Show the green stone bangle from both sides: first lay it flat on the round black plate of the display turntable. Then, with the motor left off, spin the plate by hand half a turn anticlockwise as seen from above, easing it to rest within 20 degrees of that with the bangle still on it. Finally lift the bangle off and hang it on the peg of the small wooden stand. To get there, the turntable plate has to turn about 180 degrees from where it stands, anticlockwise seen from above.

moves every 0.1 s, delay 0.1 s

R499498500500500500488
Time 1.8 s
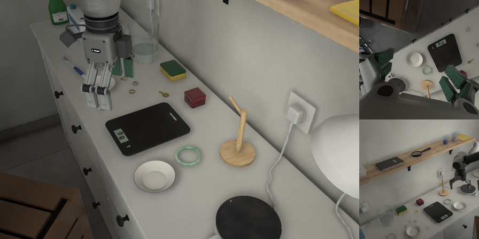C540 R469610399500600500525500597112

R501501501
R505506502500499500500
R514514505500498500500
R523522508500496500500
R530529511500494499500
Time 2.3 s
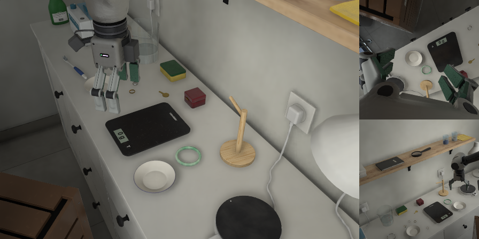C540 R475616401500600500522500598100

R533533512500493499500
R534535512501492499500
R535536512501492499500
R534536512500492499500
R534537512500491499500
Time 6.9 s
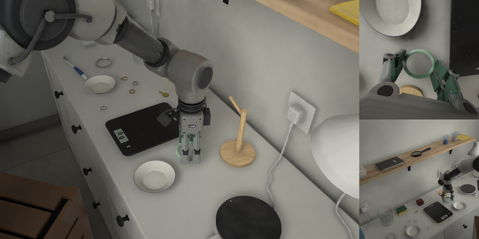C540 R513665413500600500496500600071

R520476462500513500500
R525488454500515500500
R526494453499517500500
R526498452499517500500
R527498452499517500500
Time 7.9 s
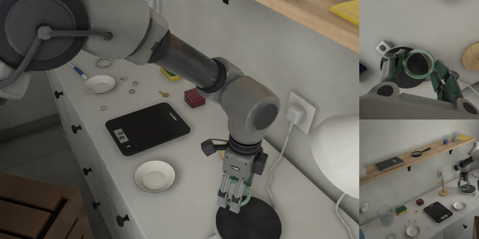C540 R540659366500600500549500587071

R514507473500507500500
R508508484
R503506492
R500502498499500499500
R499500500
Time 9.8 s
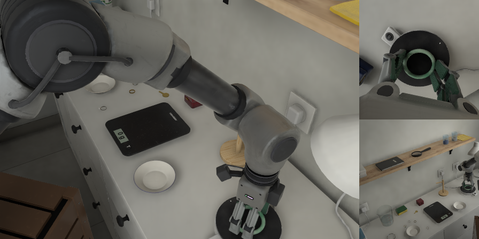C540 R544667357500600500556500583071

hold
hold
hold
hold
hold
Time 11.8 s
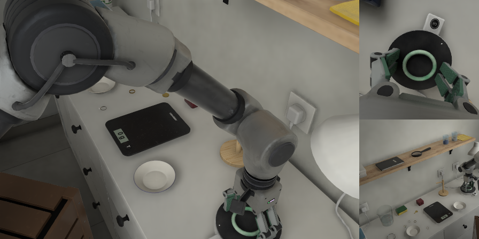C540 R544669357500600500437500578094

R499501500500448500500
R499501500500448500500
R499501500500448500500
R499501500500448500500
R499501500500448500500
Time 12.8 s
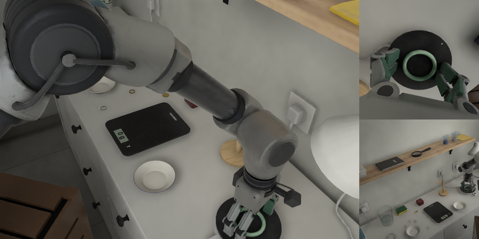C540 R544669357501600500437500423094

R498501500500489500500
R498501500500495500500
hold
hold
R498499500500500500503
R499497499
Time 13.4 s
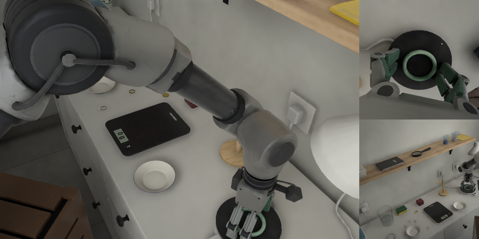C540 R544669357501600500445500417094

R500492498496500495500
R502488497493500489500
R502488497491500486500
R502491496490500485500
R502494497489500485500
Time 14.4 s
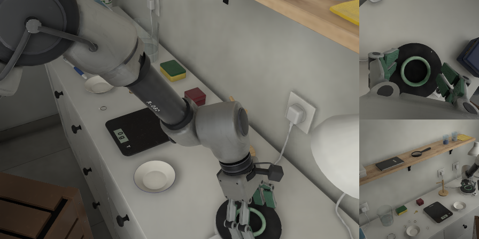C540 R547665355538589475445500417097

R500498500498500496500
hold
hold
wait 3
R499498499
hold
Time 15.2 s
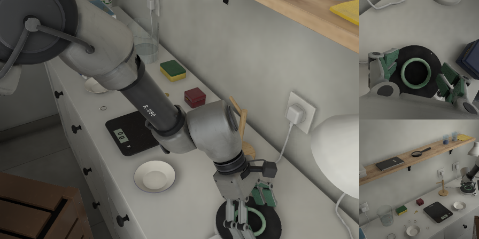C540 R547664355542587472445500417097

R499499499
R499499499
hold
hold
R499498500
R499498501500500500466
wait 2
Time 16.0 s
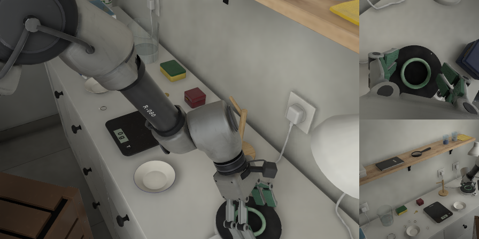C540 R547664355542587472445500417097

hold
hold
hold
hold
hold
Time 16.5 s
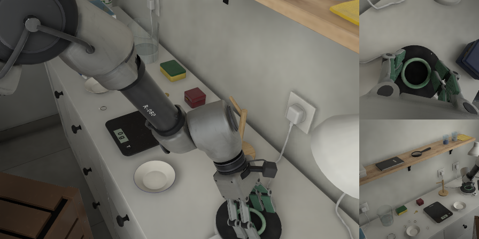C540 R547664355542587472445500417073

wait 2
R499491500500499499500
R498482501499498498500
R497469506496493498500
R496462512493489498500
R493464522490486498500
R491473530489484499500
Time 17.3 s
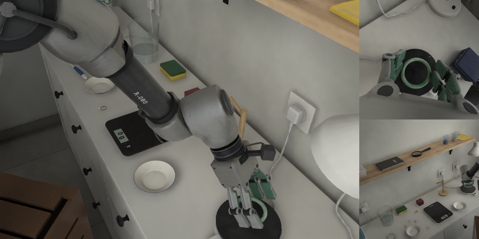C540 R546652359548583472455496411073

R490482534488483500500
R490488535489484501500
R490492535488484501500
R490494534488484500500
R489496533487485500500
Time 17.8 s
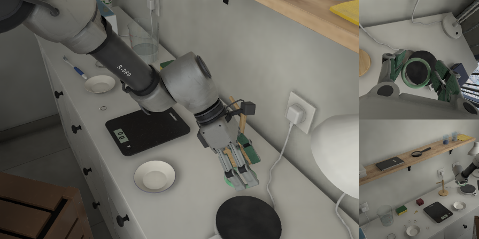C540 R541645377556577470483475405073

R489497533487485501500
R490497534487485501500
R490497533487486501500
R490497533486486500500
R490496534486486500500
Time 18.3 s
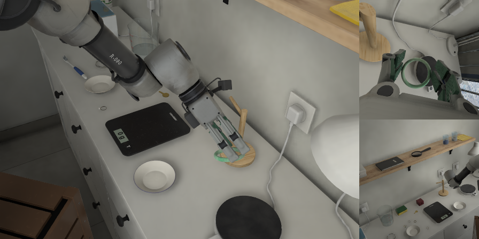C540 R536644395563570468508452413073

R490497534486486500500
R490496535486486499500
R489497535485486499500
R489497536485487499500
R489497537485488498500
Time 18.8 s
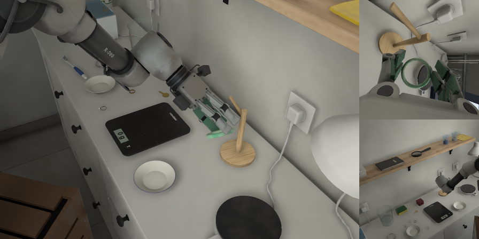C540 R531643414572561467528431433073

R488496538484488498500
R488496540484488498500
R488496542484488497500
R487497545484488497500
R486496549484488496500
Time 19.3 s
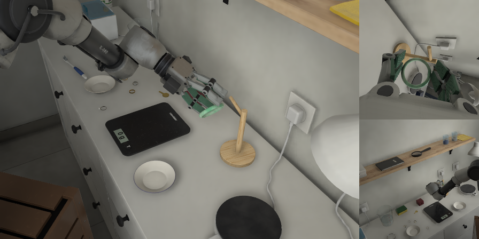C540 R525642435581548467536414463073

R488496553486490495500
R494496550487492494500
R513498526487497495500
R531499498488502495500
R536500480489504497500
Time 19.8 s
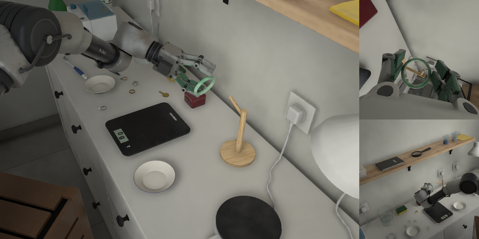C540 R525641456588534466533406491073

R527500477491504498500
R517499481494503499500
R509498487497502500500
R503498494
hold
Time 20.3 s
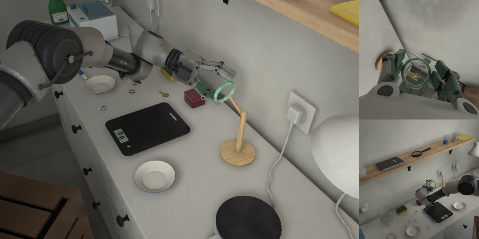C540 R536642447586528458531405501073

hold
R499498499
R499498498
R501500493
R504501488500502500500
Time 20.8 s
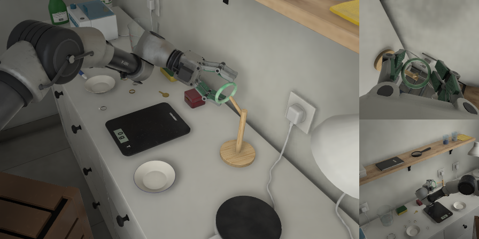C540 R536642446586528458531405500073

R509503480500507500500
R511504475500512500500
R510507475500513500500
R507507481500512499500
R504508488500508499500
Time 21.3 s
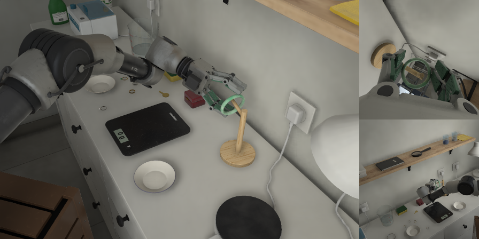C540 R542646436577528443531405495073

R501507495
R499504499499501500500
hold
R498499500500500500500
hold
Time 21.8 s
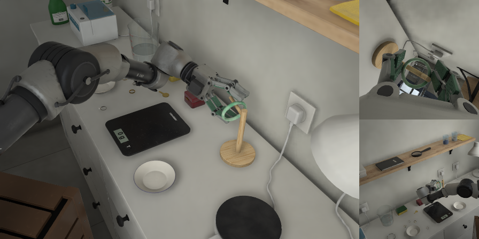C540 R542648435576527440530405495073

hold
R499499499501500500519
hold
hold
hold
hold
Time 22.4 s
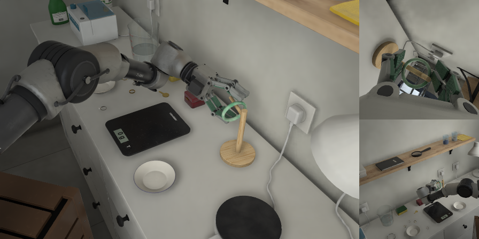C540 R542649434576528441530405494090

hold
R498497500
R494496503
R489494507
R480490514
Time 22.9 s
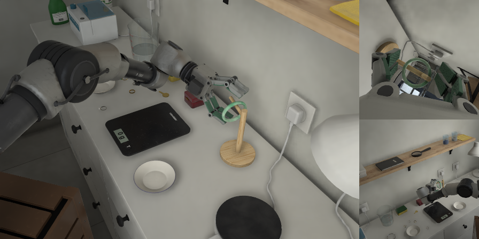C540 R541648436576528441530405494092

R473485520
R468481524
R469479523
R474479519
R481483514
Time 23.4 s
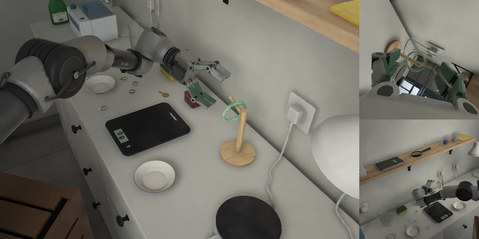C540 R527640447576528441530405494092

R487488508
R491492504
hold
R498498500
hold
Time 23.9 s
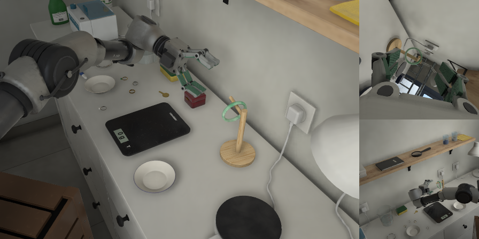C540 R522636450576528441530405494092

R499498499
hold
hold
hold
hold
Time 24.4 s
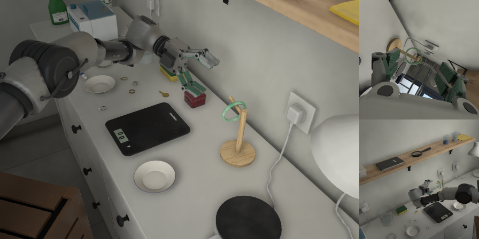C540 R522636450576528441530405494092

hold
hold
hold
hold
hold
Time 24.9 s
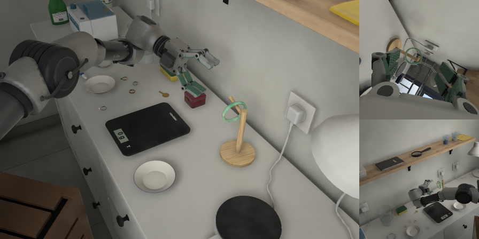C540 R522636450576528441530405494092

done
